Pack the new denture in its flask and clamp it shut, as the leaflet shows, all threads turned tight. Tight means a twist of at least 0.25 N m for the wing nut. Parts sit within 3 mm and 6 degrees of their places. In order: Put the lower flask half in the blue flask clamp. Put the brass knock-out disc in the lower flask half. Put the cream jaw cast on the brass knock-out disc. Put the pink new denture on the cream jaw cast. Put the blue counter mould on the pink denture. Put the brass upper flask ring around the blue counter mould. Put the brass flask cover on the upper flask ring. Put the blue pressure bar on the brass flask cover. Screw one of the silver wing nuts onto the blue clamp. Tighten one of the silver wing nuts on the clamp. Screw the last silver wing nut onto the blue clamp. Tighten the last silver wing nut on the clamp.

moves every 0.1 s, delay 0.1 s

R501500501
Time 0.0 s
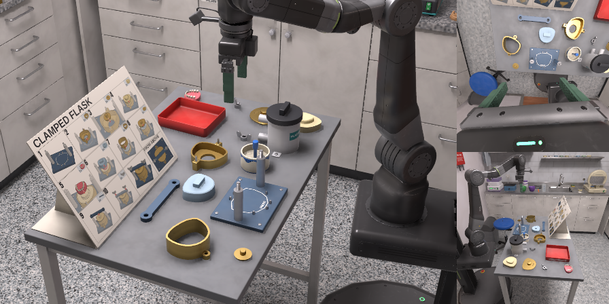C533 R509670577500600500524500597110e595633603

R499506507500502500500
R497516516500505500500
R494526525500508500500
R492533531500510500500
R491536534500511500500
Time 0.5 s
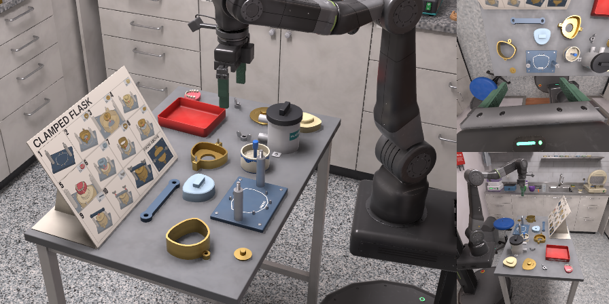C533 R507678585500600500533500594110e596633605

R492537535500512501500
R492536534500512501500
R492536534500511500500
R491537534500511500500
R491537534500512500500
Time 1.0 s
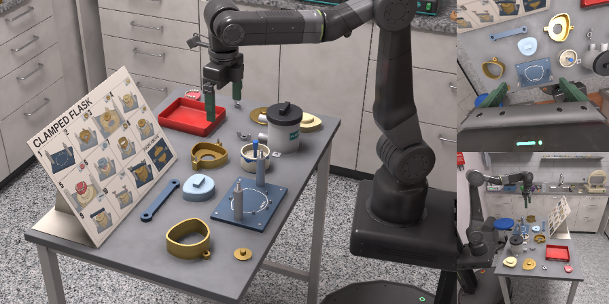C533 R502699603501600499552500585110e594633609

R491536534501512501500
R491536534501511501500
R492537534500511500500
R492537534500511500500
R491536534501511501500
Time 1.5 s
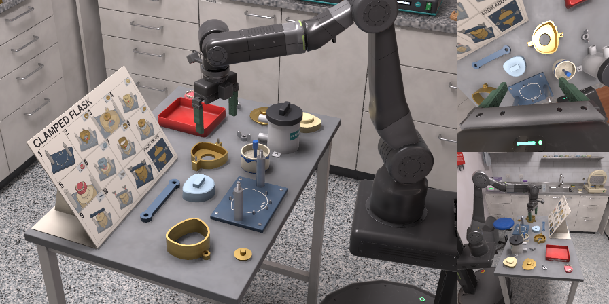C533 R496720622501600499570500572110e586635612

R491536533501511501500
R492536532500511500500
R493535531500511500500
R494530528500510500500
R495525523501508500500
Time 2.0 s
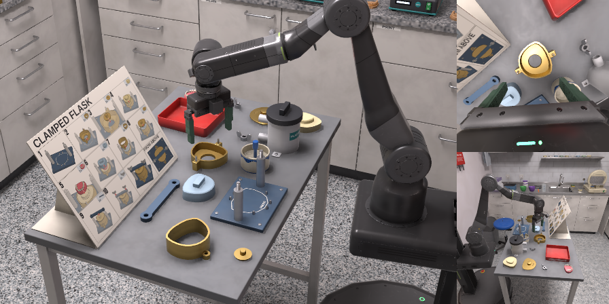C533 R492739640501600499583500556110e573640618

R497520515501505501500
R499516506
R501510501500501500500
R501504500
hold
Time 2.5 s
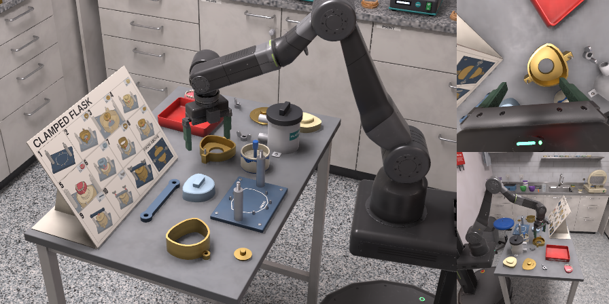C533 R490749645500600500587500550110e567644621

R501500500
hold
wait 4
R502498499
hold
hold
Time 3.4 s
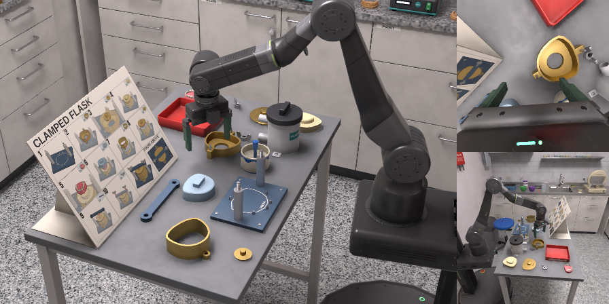C533 R490749645500600500587500550110e567644621

hold
R501497503500495501500
R502495506500490501500
R503493508500486500500
R503493509500484500500
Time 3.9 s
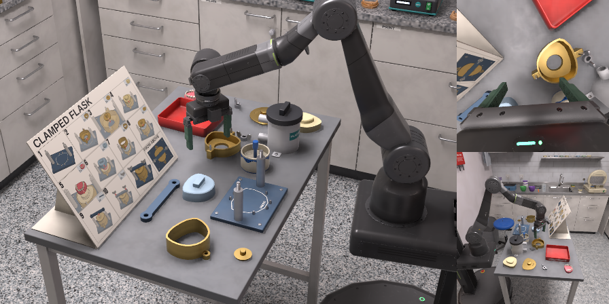C533 R491748646500600500583500556110e568643621

R504494510500483500500
R506495510500482500500
R508496509500482500500
R509498509500483500500
R509499509500483500500
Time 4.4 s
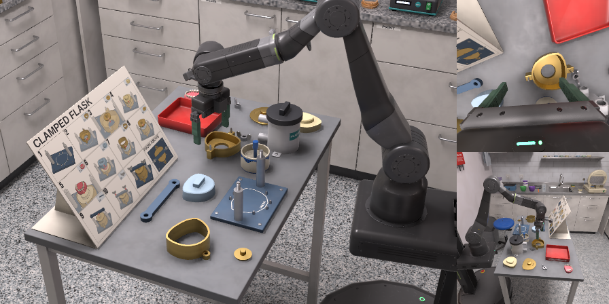C533 R493745651500600499560501580110e570642623

R509499509501483500500
R509499509501483500500
R509499509500483500500
R507500510500483500500
R505500510500485500500
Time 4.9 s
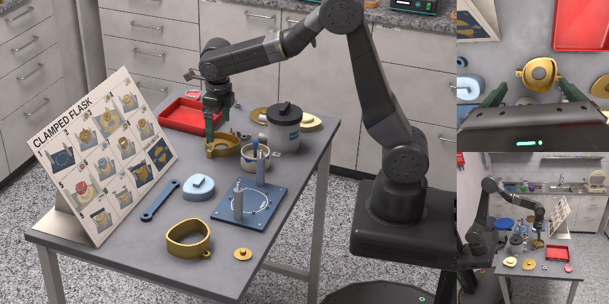C533 R497745656500600500532500595110e572641625

R504501507500487500500
R503503505500489500500
R502507502500494500500
R501509500500498500500
R501506500
